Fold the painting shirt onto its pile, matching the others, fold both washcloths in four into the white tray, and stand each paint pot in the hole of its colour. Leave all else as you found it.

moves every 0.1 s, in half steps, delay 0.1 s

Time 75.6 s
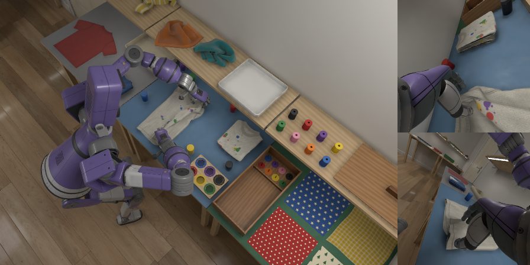C562 R451891444491597522464476590052t515514625i521581625m504581626r487581622e486808356 L503890503489599513402487516052t515486624i521419625m504419625r487420622e421809520

R510456503490532500500 L469462502496474492500
R517462504492534501500 L463468503498474496500
R520466507493534500500 L457472506497474498500e455492525
R523466509493534500500 L449474510497474498500e447502529
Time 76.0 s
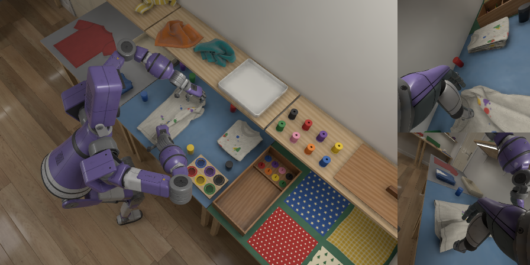C562 R453882445496599516485484598058t515510625i521583625m504583626r487583622e484811349 L496882504492599509400493498058t515489624i521417625m504417625r487417622e412803525

R526468511493534500500 L442476513496474495500e439504530
R531470515492532501500 L436476514496476495500
R534474517492532501500 L430480516498476496500
R539476521493534500500 L423482519497474498500
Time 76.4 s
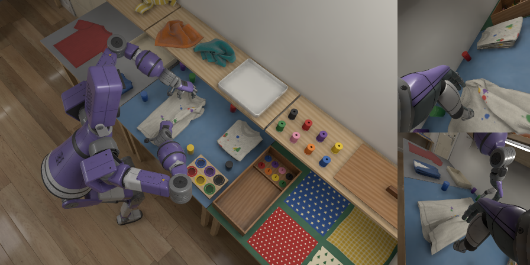C562 R460875447498599510512490599058t515510625i521583625m504583626r487583622e484810350 L482876507495600505403497478058t515489624i521417625m504417625r487417622e396803532

R541478522493534500500 L417486520497474498500
R546482525493534500500e506476536 L409488521497474498500e405526523
R547486526493534500500e504478540 L405490523498476496500
R551488529493534500500 L397492525498476496500
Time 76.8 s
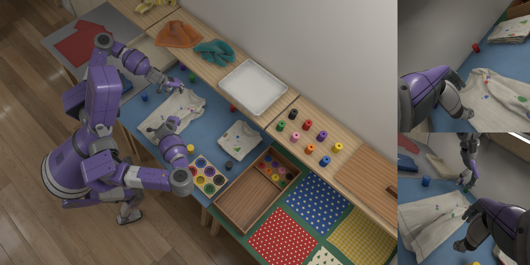C562 R468871451500600506533494594058t515510625i521583625m504583626r487583622e485807355 L467873511497600502407498463058t515489624i521417625m504417625r487417622e383806536

R554490528492532501500 L394494525497476498500
R546494525493528500500 L406498521497480498500
R538498519496522499500 L428500518498484499500
R522500511 L459500510
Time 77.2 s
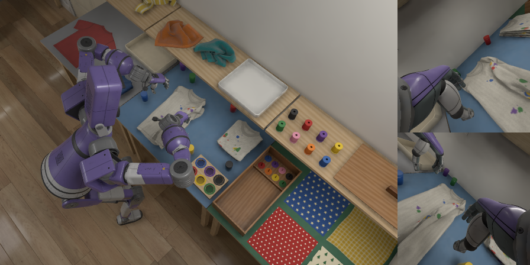C562 R478870456500600501552499585058t515510625i521583625m504583626r487583622e486804363 L447872515500600500414501449058t515489624i521417625m504417625r487417622e360813536

L485500504499496502500
R502500501
hold
hold
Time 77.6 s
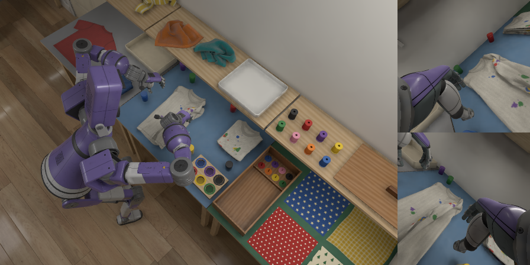C562 R480870457500600501555500584058t515510625i521583625m504583626r487583622e486804365 L443872516500600500416500446058t515489624i521417625m504417625r487417622e354815535

hold
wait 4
B499499508
B496496523
B494493540
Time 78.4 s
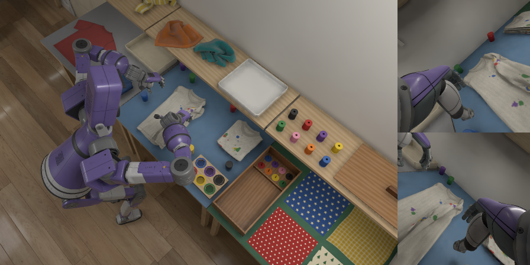C562 R479870459500600501554500584058t515510625i521583625m504583626r487583622e486804366 L442872517500600500416500445058t515489624i521417625m504417625r487417622e353815535

B492490555
B490488565
B489487571
B489487573
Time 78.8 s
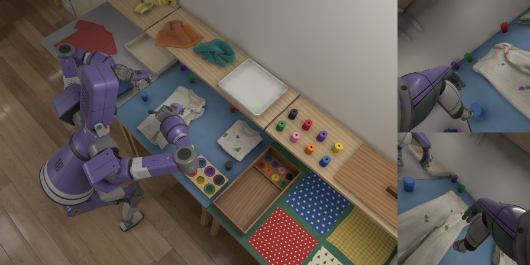C562 R468870470500600500539500592058t515510625i521583625m504583626r487583622e490804378 L422872522500600500426500432058t515489624i521417625m504417625r487417622e334815527

B491488566
B492490556
B494493541
B496496524
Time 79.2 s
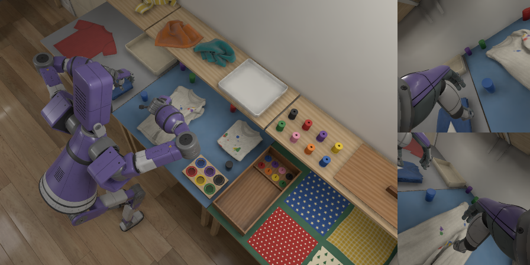C562 R454870480500600500522500597058t515510625i521583625m504583626r487583622e491804395 L399872523500600500440500420058t515489624i521417625m504417625r487417622e310815511

hold
hold
hold
hold
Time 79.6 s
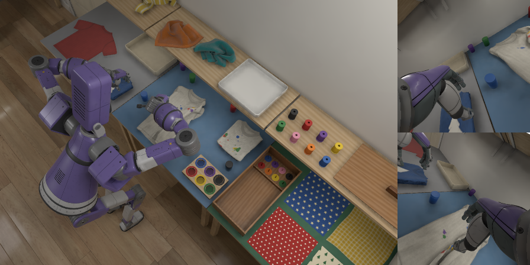C562 R451870482500600501520499598058t515510625i521583625m504583626r487583622e491804398 L395872523500600500442500419058t515489624i521417625m504417625r487417622e305815507

hold
hold
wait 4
R506496492505500503500 L507496493499506494500
R511492481510500507500 L516490484498512489500
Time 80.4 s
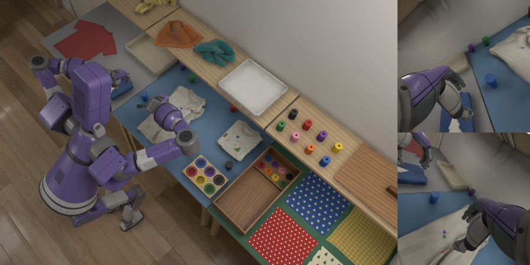C562 R451870482500600501520499598058t515510625i521583625m504583626r487583622e491804398 L395872523500600500442500419058t515489624i521417625m504417625r487417622e305815507

R519486467516502509500 L527484473497518480500
R523484460519502511500 L532480466496522478500
R525482459521502512500 L534480466496524475500
R525484459522502513500 L534480466496524475500
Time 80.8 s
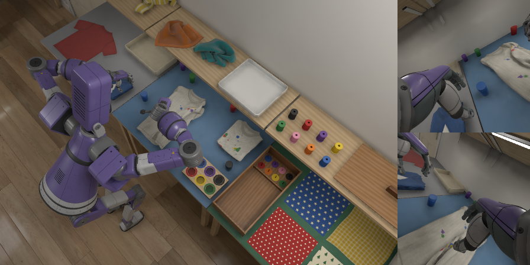C562 R455867476493599512521489597058t515510625i521583625m504583626r487583622e494807386 L401869517513599497432506427058t515489624i521417625m504417625r487417622e303816505

R525484459522502513500 L537480465495524472500
R525484459520500514500 L536480467494524474500
R525484459520500514500 L536480467494524474500
R525484459521502512500 L536480467496524475500
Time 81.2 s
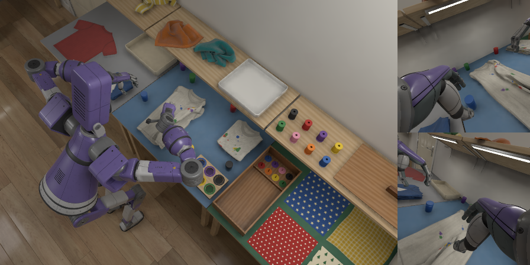C562 R460863468484595527523477594058t515510625i521583625m504583626r487583622e495812367 L409865510530595489422518440058t515489624i521417625m504417625r487417622e301818504

R525484459522502513500 L536480467496524475500
R525484459522502513500 L536480467496524475500
R526486460521502512500 L536482467494524474500
R525486461520500514500 L536482467494524474500
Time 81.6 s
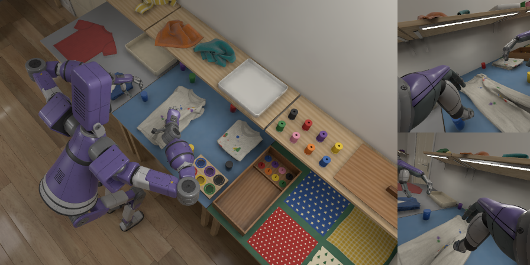C562 R464859460477588542527464589058t515510625i521583625m504583626r487583622e492816348 L418860502544588480417531453058t515489624i521417625m504417625r487417622e301818504

R523486460520500514500 L536482467494524474500
R523486460520502514500 L536482467496524475500
R520488465516502512500 L531486473496520478500
R515492476514500508500 L523488482497514483500
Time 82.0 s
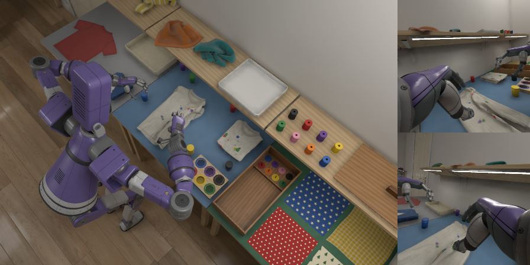C562 R469856452469578554532455584058t515510625i521583625m504583626r487583622e485818334 L425856495554578469417544466058t515489624i521417625m504417625r487417622e305817507

R508494489509500504500 L513494489499508492500
R503498495
R500500500
hold
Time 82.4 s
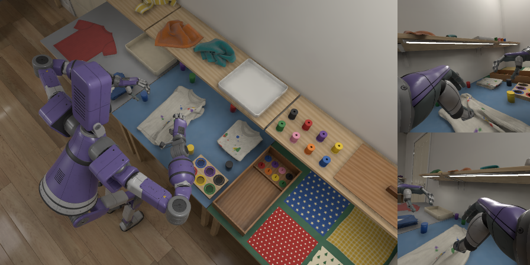C562 R470855450467575558533452581058t515510625i521583625m504583626r487583622e482818329 L428855493557575466418548470058t515489624i521417625m504417625r487417622e308817509

hold
L500500500497500500500
L500498497494500501500
L500496497490498500500
L501494496486498500500
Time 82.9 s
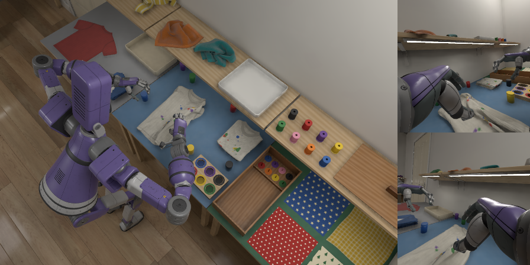C562 R470855450467575558533452581058t515510625i521583625m504583626r487583622e482818329 L428855493557574464418547468058t515489624i521417625m504417625r487417622e308817509

L502494494480496500500
L503490495476494500500
L503488492472494502500
L505484493467494501500
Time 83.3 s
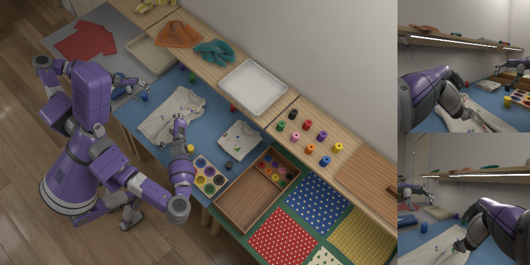C562 R470855450467575558533452581058t515510625i521583625m504583626r487583622e482818329 L428853491557569456419542460058t515489624i521417625m504417625r487417622e308817509

L505482493461492499500
L505482496456490500500
L505478496450488501500
L506474499447488502500
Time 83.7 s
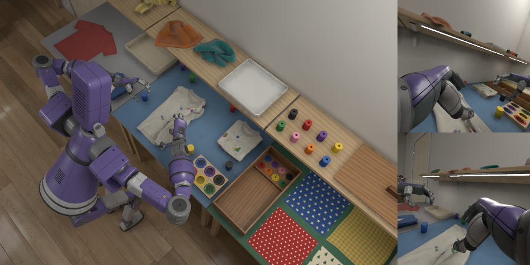C562 R470855450467575558533452581058t515510625i521583625m504583626r487583622e482818329 L429849490560556443421529446058t515489624i521417625m504417625r487417622e308816509

L508472503444488499500
L510470507438486500500
L509470511436484501500
L508470516433482501500
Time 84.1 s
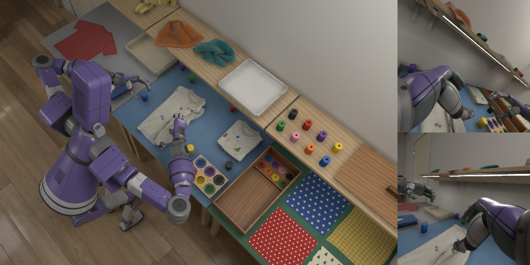C562 R470855450467575558533452581058t515510625i521583625m504583626r487583622e482818329 L431843489565531431427504432058t515489624i521417625m504417625r487417622e309816509

L508470523431482500500
L509470529426478501500
L510472534421476500500
L509478539420476502500e502496501
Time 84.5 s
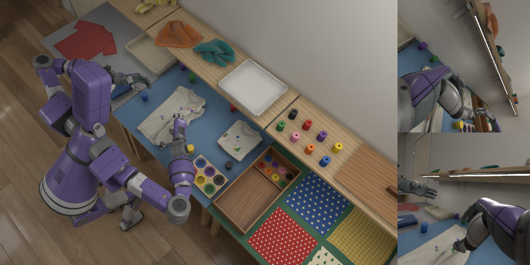C562 R470855450467575558533452581058t515510625i521583625m504583626r487583622e482818329 L433835494574497433436468430058t515489624i521417625m504417625r487417622e309816509

L507484545420474502500e503500500
L506492551416474501500e501504498
L503496554414472503500e501500498
L502506553414472503500e502502501
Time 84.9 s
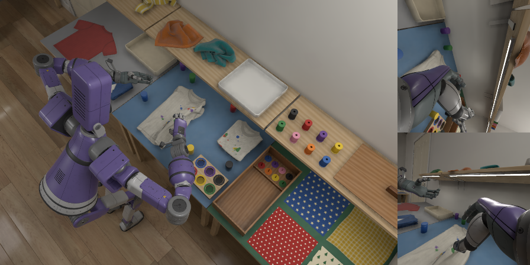C562 R470855450467575558533452581058t515510625i521583625m504583626r487583622e482818329 L435830504584466458447432450058t515489624i521417625m504417625r487417622e309816510

L498514550413472505500e502500501
L496524551410470505500e500500500
L494530547413470505500
L491540540412470506500
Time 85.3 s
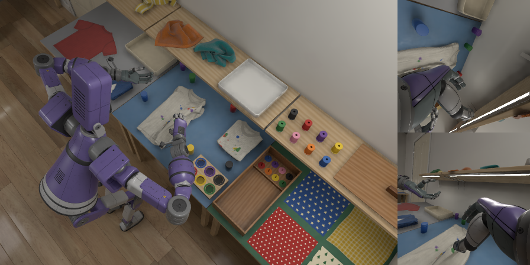C562 R470855450467575558533452581058t515510625i521583625m504583626r487583622e482818329 L435832516590456501456411490058t515489624i521417625m504417625r487417622e309816510

L488546533412470506500
L486550527413468509500
L484554518414468510500e503502500
L483556507414470510500e503506500
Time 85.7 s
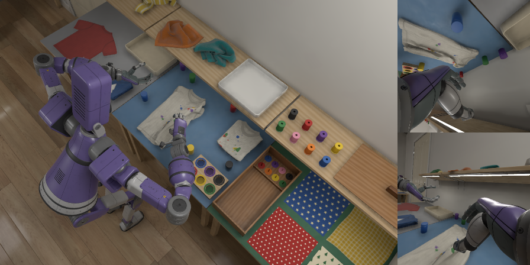C562 R470855450467575558533452581058t515510625i521583625m504583626r487583622e482818329 L433842525586474544457417535058t515489624i521417625m504417625r487417622e310815510

L481558496417472510500
L479554488419472511500
L479550478422472513500
L479546470424474514500
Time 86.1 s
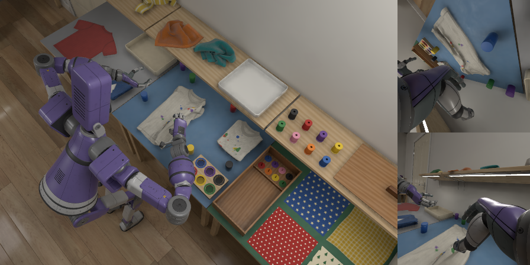C562 R470855450467575558533452581058t515510625i521583625m504583626r487583622e482818329 L428855526575514565452445568058t515489624i521417625m504417625r487417622e310816510

L479540463426476514500
L481536457428478515500
L482528453431480514500
L484520450434482514500
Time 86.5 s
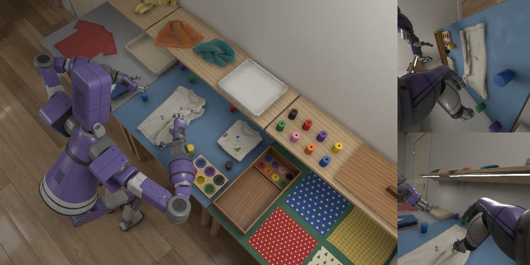C562 R470855450467575558533452581058t515510625i521583625m504583626r487583622e482818329 L423865518560555558442479579058t515489624i521417625m504417625r487417622e310816510

L484514450435482512500
L487508449439484513500
L490502451445484512500
L491498454447488512500
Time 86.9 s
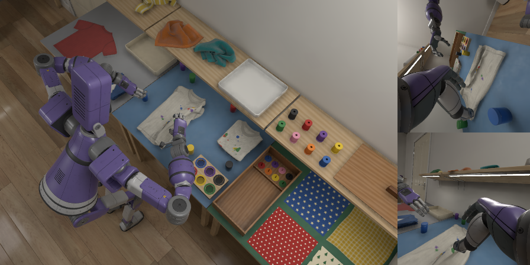C562 R470855450467575558533452581058t515510625i521583625m504583626r487583622e482818329 L420869507547582533433509573058t515489624i521417625m504417625r487417622e310816510

L491494457450490511500
L493490461457490509500
L494488464461492509500
L496488468465492507500
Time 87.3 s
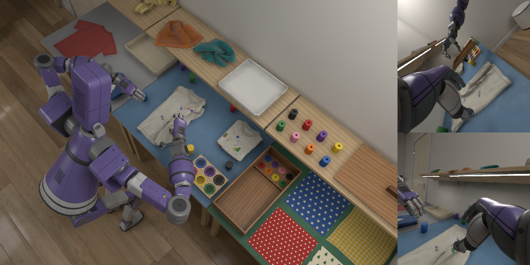C562 R470855450467575558533452581058t515510625i521583625m504583626r487583622e482818329 L417868496538593504425528560058t515489624i521417625m504417625r487417622e310817510

L496488475471494506500
L498490479474496506500
L497490483479496505500
L499492487485498504500
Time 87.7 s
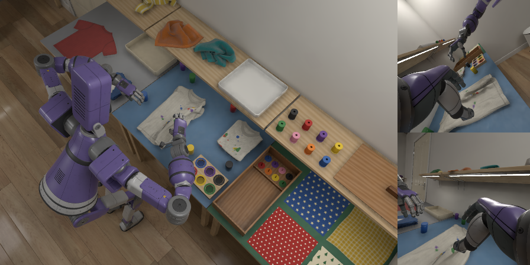C562 R470855450467575558533452581058t515510625i521583625m504583626r487583622e482818329 L416866490533593486421535550058t515489624i521417625m504417625r487417622e310817510

L499494492489498502500
L501498496
hold
hold
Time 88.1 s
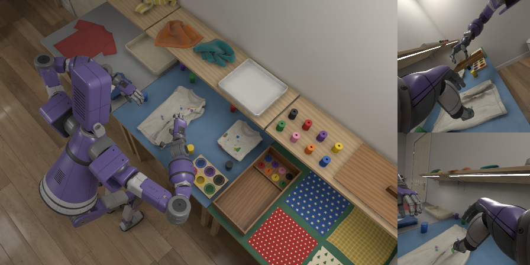C562 R470855450467575558533452581058t515510625i521583625m504583626r487583622e482818329 L416865489532593481420538547058t515489624i521417625m504417625r487417622e310817510

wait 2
R500500500499500502500
R497498500500502507500
R496496502499502512500
R494494501500502517500
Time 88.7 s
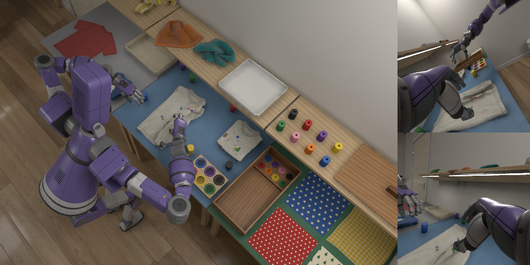C562 R470855450466574558535453581058t515510625i521583625m504583626r487583622e482818329 L416865489532593481420538547058t515489624i521417625m504417625r487417622e310817510

R493490503501504523500
R493488503502506528500
R492486504501506533500
R492484504501508537500
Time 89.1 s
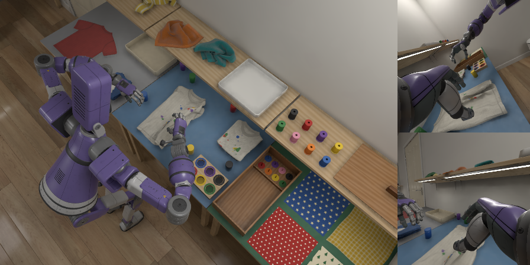C562 R468853450457568559544458580058t515510625i521583625m504583626r487583622e482818329 L416865489532593481420538547058t515489624i521417625m504417625r487417622e310817510

R493480507500508544500
R494478505500510549500
R497474508501512554500
R500470507501512557500
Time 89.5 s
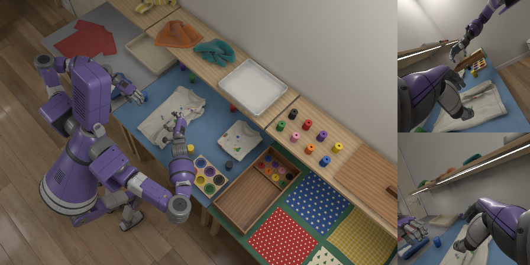C562 R466848452442552562559474577058t515510625i521583625m504583626r487583622e482818330 L416865489532593481420538547058t515489624i521417625m504417625r487417622e310817510

R504470508500514562500
R509470509501516567500
R515468510502518570500
R522470511499518573500
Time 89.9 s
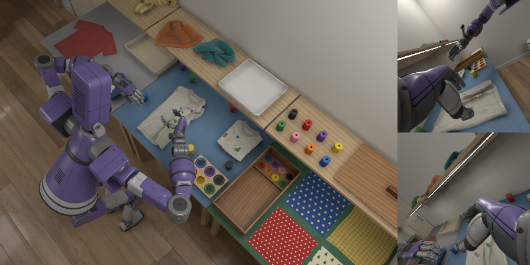C562 R466841454432524569572502570058t515510625i521583625m504583626r487583622e482818330 L416865489532593481420538547058t515489624i521417625m504417625r487417622e310817510

R527472510500520576500
R533476509500522579500
R539478508500524583500
R544484507498526585500e500498500
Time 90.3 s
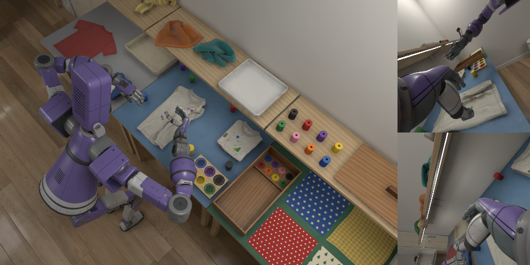C562 R472834456439487578569541560058t515510625i521583625m504583626r487583622e483818331 L416865489532593481420538547058t515489624i521417625m504417625r487417622e310817510

R548494505497526586500e500504500
R552504503496526588500e502502501
R553510501497528591500e500502503
R550520499495530590500
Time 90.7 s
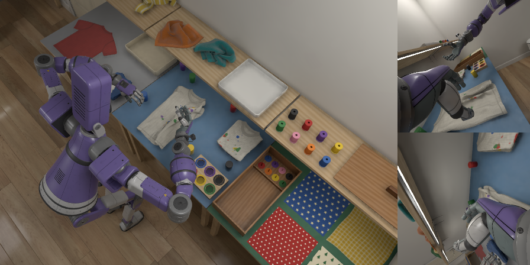C562 R483831457471460587541576549058t515510625i521583625m504583626r487583622e483818331 L416865489532593481420538547058t515489624i521417625m504417625r487417622e310817510

R548532498494530591500
R543538494494530591500
R537548489493532593500
R529552486491532592500
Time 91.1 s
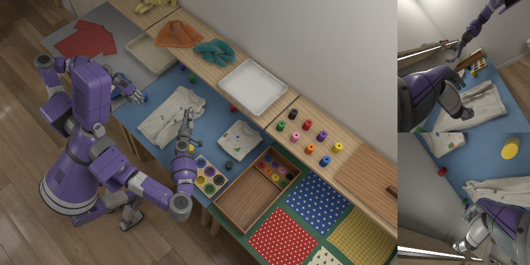C562 R494836457517459589496590543058t515510625i521583625m504583626r487583622e484818332 L416865489532593481420538547058t515489624i521417625m504417625r487417622e310817510

R520556485491532589500e499506504
R512558484488532585500
R502560480487530587500
R493556478487530587500
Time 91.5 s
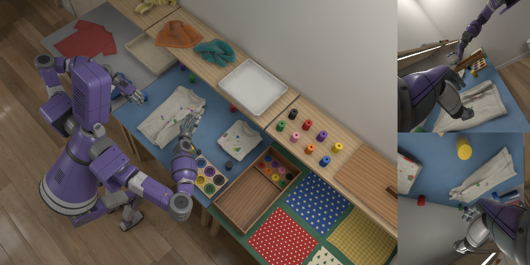C562 R501849453555488583452576543058t515510625i521583625m504583626r487583622e484818332 L416865489532593481420538547058t515489624i521417625m504417625r487417622e310817510

R485554477486530581500
R475552477485530580500
R467544477486528578500
R463534479487526577500
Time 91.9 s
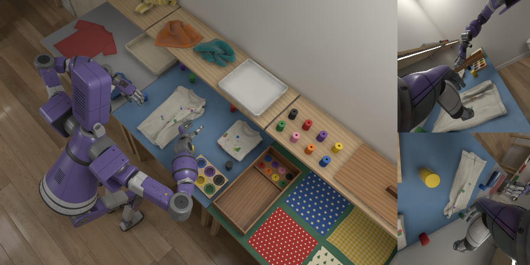C562 R498862448566532568426543552058t515510625i521583625m504583626r487583622e484818332 L416865489532593481420538547058t515489624i521417625m504417625r487417622e310817510

R460528481485524573500
R456520483486522568500
R453514484487520567500
R452506485488518562500
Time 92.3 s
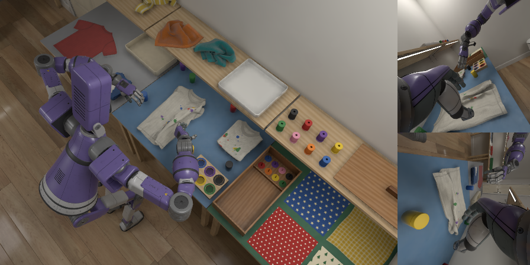C562 R489869444550569553423508563058t515510625i521583625m504583626r487583622e484818332 L416865489532593481420538547058t515489624i521417625m504417625r487417622e310817510

R453502486488516558500
R455496490489514553500
R459492493490512549500
R460488494490510545500
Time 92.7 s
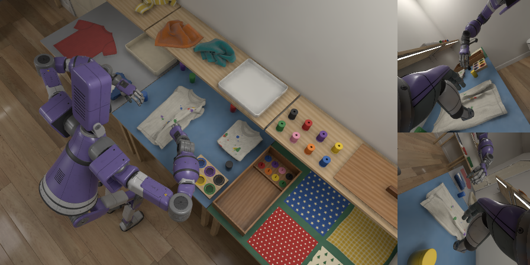C562 R478870440519589541434481573058t515510625i521583625m504583626r487583622e484818332 L416865489532593481420538547058t515489624i521417625m504417625r487417622e310817510

R465486494493508541500
R472486495493508537500
R475486497494506533500
R480486498494504525500
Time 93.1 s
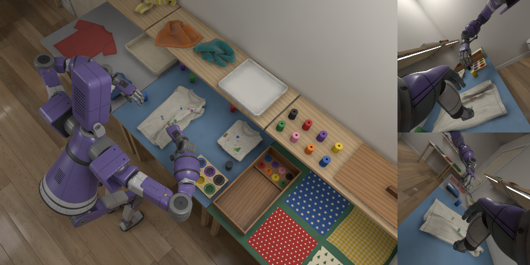C562 R470868439498593536445469578058t515510625i521583625m504583626r487583622e484818332 L416865489532593481420538547058t515489624i521417625m504417625r487417622e310817510

R482488497495504521500
R487490498496504517500
R491494499499502512500
R496498499
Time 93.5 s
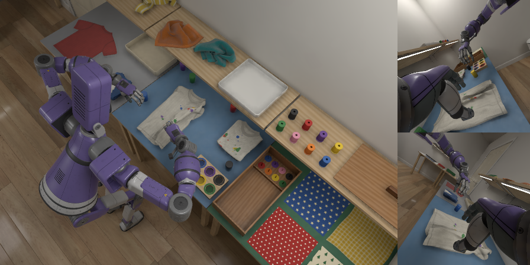C562 R466865438484593533453464581058t515510625i521583625m504583626r487583622e484818332 L416865489532593481420538547058t515489624i521417625m504417625r487417622e310817510

R497500500500500503500
hold
R500500500
hold
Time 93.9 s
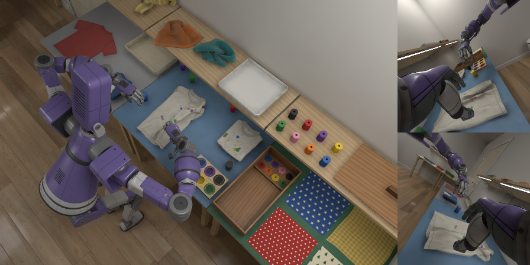C562 R465865438481593533454462581058t515510625i521583625m504583626r487583622e484818332 L416865489532593481420538547058t515489624i521417625m504417625r487417622e310817510

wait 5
R495508504497498498500t500505500i500497500m500496500r500497500 L500508493502502501500t500495500i500503500m500503500r500503500
R488516506495496497500i500495500m500495500r500495500 L502516484504504505500i500505500m500505500r500505500
R480528508492494494500t500502500i500499500m500499500 L505528476506506509500i500505500
R477534508490494493500t500508499i500496500m500498499 L506534475506506509500t500494500m500501500
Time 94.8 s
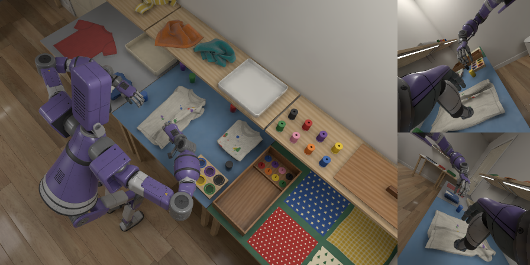C562 R463868439483594529452466581050t515514625i521580625m504580626r487579622e485819334 L416868486529594482420534550049t515485624i521421625m504421625r487421622e313817512

R476538510490494493500t500501500i500498500m500498500 L505538472506508509500t500499500m500501500e530494516
R476538510490492493500t500505500i500496500m500497500 L504538473507508510500t500495500i500503500m500502500
R480538508490492493500t500498500i500499500 L506538475507508510500t500502500i500501500m500501500
R480540508489492492500 L505540476507508510500i500499500
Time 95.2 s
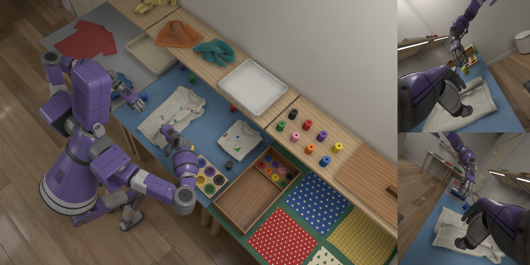C562 R459875441486596523446473580045t515518624i521577625m504578625r487579622e488819339 L417875481522596485421527555044t515482624i521423625m504422625r487421622e317816514

R483540507490492493500i500501500 L503540478507508510500i500499500
R483542507490492493500 L504540481507508510500t500501500i500499500
R485542507490492493500e515500538 L504542483507508510500
R488542506490494493500 L505542486507508510500e544496514
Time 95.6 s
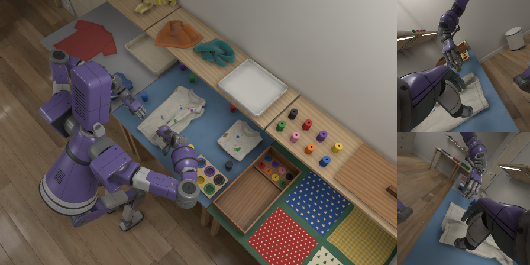C562 R456884442489598515441482579046t515516624i521578625m504577625r487579622e491821347 L418883477515598489422518560047t515484624i521422625m504422625r487421622e325816517

R491542506490494493500 L504542488507506510500e545494513
R491542506490494493500 L503540490507506507500
R492542504493496495500 L503544490505504506500
R493544503496498495500 L503544492
